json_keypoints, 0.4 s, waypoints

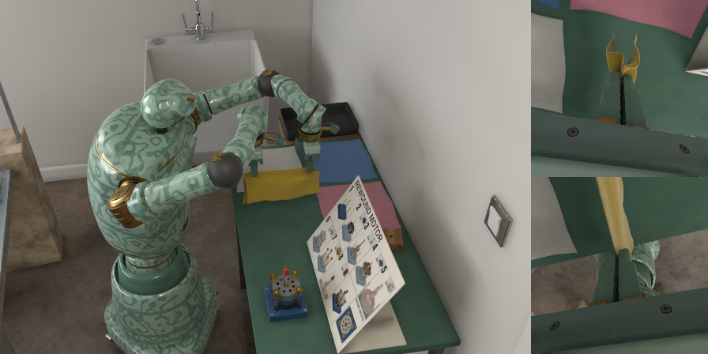R 393 78 183, -1 0 -100, 33 -94 0, 2. L 564 137 182, -1 0 -100, 32 -95 0, 2. Base. Camera 753 -1309 1335, -18 75 -63, 98 21 -2
{"right": {"points": [394.0, 77.5, 302.6, 389.3, 88.1, 182.7, 396.6, 67.2, 182.6]}, "left": {"points": [564.8, 137.4, 302.0, 567.3, 126.5, 182.0, 560.3, 147.6, 182.0]}, "base": [0.0, 0.0, 0.000]}

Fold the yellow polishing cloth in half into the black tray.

{"right": {"points": [394.1, 78.3, 302.6, 389.3, 88.5, 182.6, 396.5, 67.9, 182.5]}, "left": {"points": [564.5, 138.2, 301.8, 567.1, 127.7, 181.8, 560.4, 147.6, 181.8]}, "base": [-9.1, 84.7, -0.015]}
